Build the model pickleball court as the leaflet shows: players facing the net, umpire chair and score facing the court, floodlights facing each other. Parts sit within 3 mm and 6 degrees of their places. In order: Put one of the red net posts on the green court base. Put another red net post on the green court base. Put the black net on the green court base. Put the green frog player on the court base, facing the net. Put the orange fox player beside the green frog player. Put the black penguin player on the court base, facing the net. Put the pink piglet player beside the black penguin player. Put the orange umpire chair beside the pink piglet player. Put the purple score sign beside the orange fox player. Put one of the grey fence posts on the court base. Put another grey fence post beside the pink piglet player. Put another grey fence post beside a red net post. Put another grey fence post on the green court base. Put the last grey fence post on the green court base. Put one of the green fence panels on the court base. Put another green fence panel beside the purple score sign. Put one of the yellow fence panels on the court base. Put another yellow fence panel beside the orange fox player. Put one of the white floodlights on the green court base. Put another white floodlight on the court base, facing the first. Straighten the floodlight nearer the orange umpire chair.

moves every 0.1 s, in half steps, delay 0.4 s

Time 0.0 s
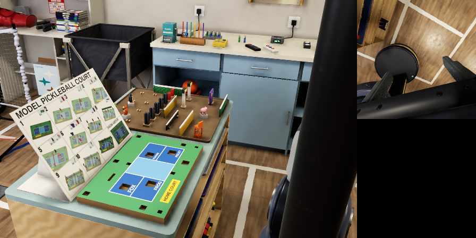C526 R614596451500600500590500544110e574507383

hold
B501498501
B503494504
B505489509
B508483513
B511476517
R501500502 B514470521
B516466525
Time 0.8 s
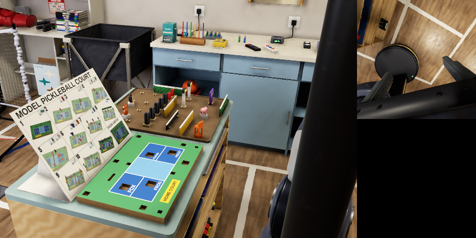C526 R614596452500600500589500545110e574507384

B518462528
B521457533
B524453535
B526448539
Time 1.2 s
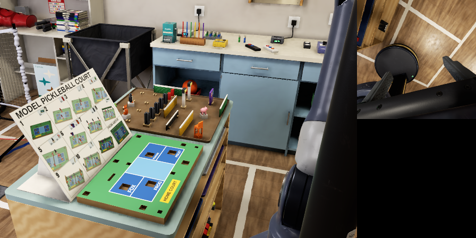C526 R616596465500600500587500550110e579507393

B528444541
B529443543
B530441545
B531437547
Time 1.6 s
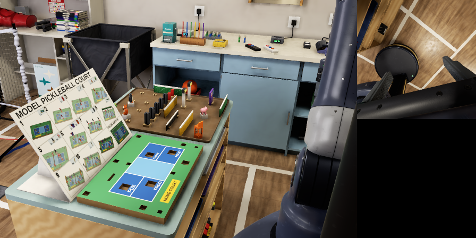C526 R616596486500600500581500558110e586507410

B532437546
B533435548
B533435549
B533434550
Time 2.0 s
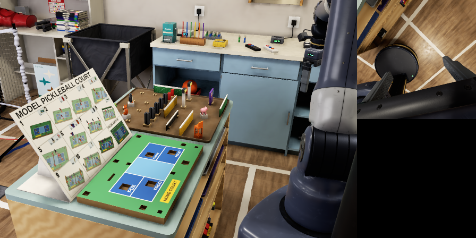C526 R613596515500600500573500569110e594507435

B533435548
B532437547
B531439546
B531440546
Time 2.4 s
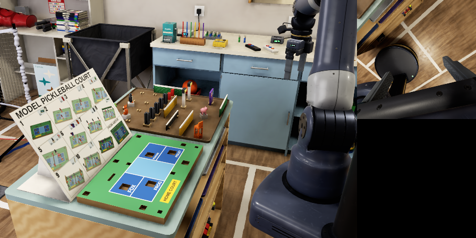C526 R606596546500600500562500579110e599507464

B529442544
B527445541
B525449538
B523453534
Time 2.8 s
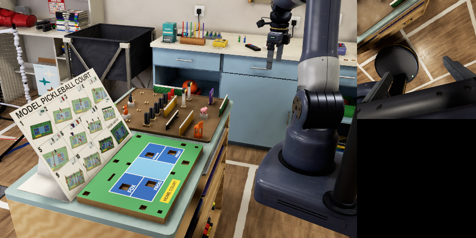C526 R595596575500600500550500587110e599507493

B521457532
B519461529
B516466525
B514471521
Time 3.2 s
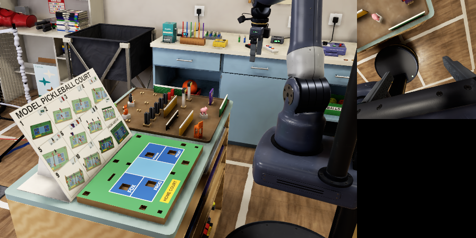C526 R582597598500600500539501592110e596507518

B511477517
B509482513
B506488509
B503494505
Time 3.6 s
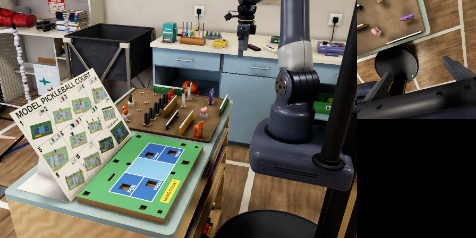C526 R571596613500600500531500595110e592507535

hold
hold
hold
hold
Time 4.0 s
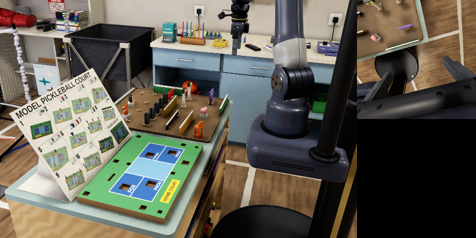C526 R566596619500600500528500596110e589507543

R479510506500508500460
R454524513500518500460
R436534519500532500460
R426538522500544500460
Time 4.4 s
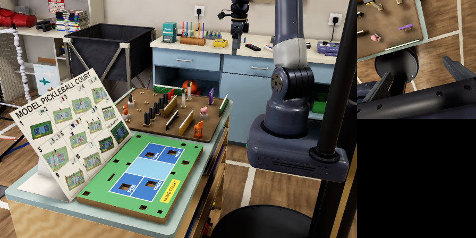C526 R566596619500600500528500596110e589507544

R420540524500550500460
R420542524501552502460
R422542523501554502460
R419542522501554502466
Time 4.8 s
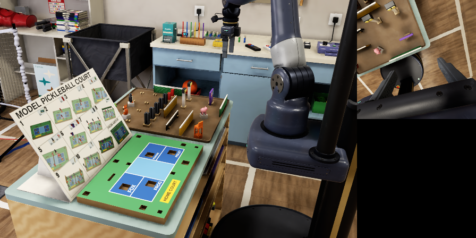C526 R558601622500600500541500591089e585509549

R420540524501552502500
R422540523501552502500
R422540523500552500500
R422540523500552500500
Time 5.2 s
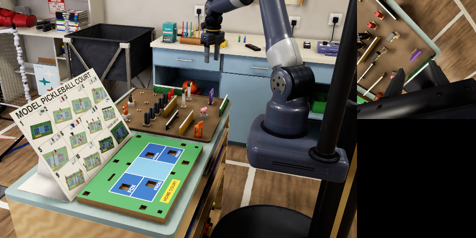C526 R538611627500600499576500565048e576516558

R420544524501554502500
R422546523501554502500
R426548522501552502500
R430550521501550502500
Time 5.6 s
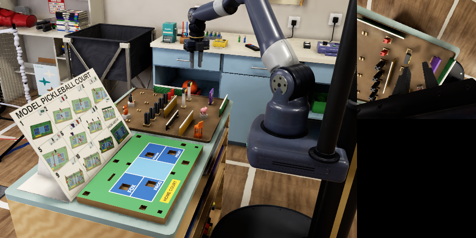C526 R521620633501600499595500531028e565526567

R441554518501544502500
R454558513501536502500
R475554507501520502500
R492542503
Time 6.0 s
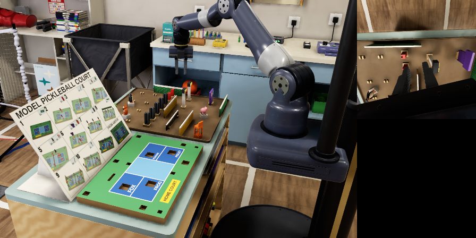C526 R505630637500600499600500496028e553541574

R500522500
R502506499500500500500
hold
hold
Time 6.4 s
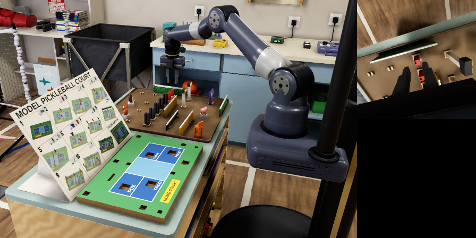C526 R495642640500600500596500470028e546554579

hold
hold
R502496499
R503496498
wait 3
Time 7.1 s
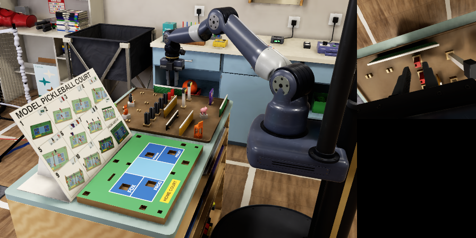C526 R495645640500600500595500470028e546556579

R502506496
R502520493
R502540493500498500500
R500550497
R502538499
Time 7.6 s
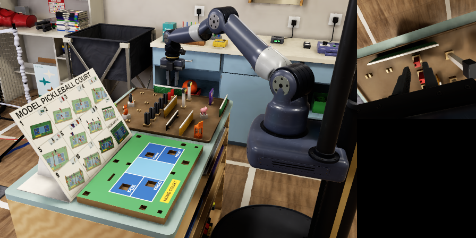C526 R495645640500600500595500470028e546556579

R502516499
R502504499
hold
hold
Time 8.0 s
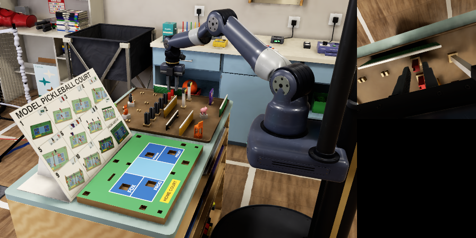C526 R495653639500600499596499471028e545559580

R502498499501500502472
hold
hold
hold
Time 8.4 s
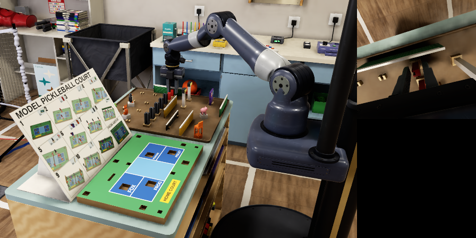C526 R495655639500600500596500471028e544560581

hold
hold
hold
hold
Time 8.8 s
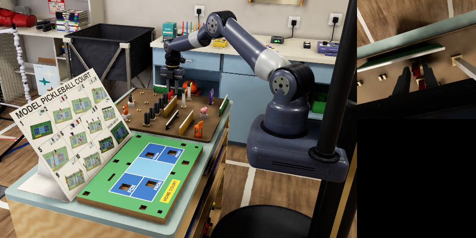C526 R495655639500600500596500471028e545560581

hold
hold
R502470499
R502440496500498500500
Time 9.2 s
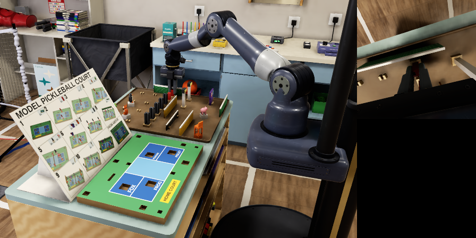C526 R495655639500600500596500471013e545560581

R498418481500486500500
R493416462499470498500
R488432436499456498500
R485452415500448500500
R482472405500446500500
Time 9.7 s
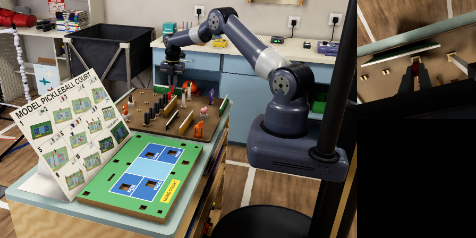C526 R495647639500600500596500473013e545556579

R481484401500446500500
R482494398500444500500
R482496398499444498500
R482498398499446498500
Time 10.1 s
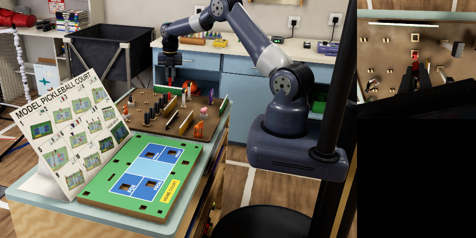C526 R493635626500600500600500502013e546542570

R479498398500444500500
R480498399498444501500
R480498396498444501500
R481498401500446500500
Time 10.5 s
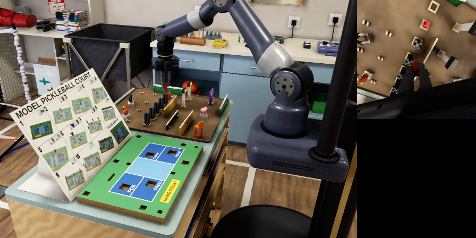C526 R488633605500600500591500542013e546532558

R481498401499446498500
R480498396499444498500
R480498399500444500500
R480498399498444501500
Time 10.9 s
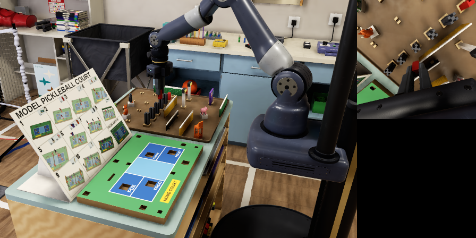C526 R483633580500600501561500579013e544527547

R481498401498446501500
R480498399500444500500
R480500399500444500500
R480500399497444500500
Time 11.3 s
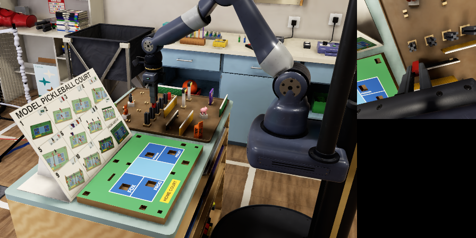C526 R478633557500600501523499597013e543524536

R480498399497446500500
R481498401500446500500
R480498399500444500500
R480500399498444501500
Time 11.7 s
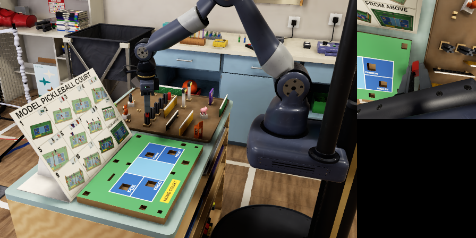C526 R474633538500600501486499599013e541523526

R481502401498444501500
R480508399500444500500
R481518403500446500500
R483534417498448501500
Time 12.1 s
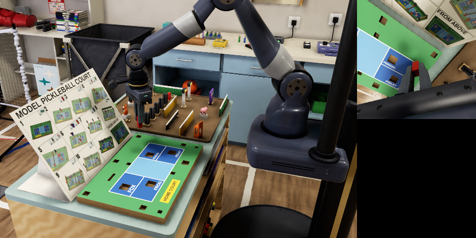C526 R469633513500600500442500582013e538524515

R487546431498452501500
R491548459498468501500
R497544480500482500500
R501524494
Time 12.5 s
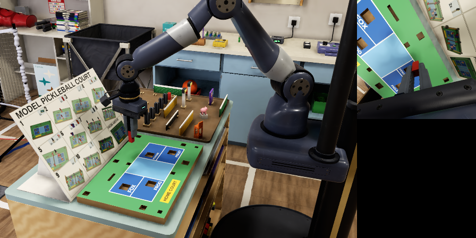C526 R465636491500600501414500551013e534528505

R503508500
hold
hold
hold
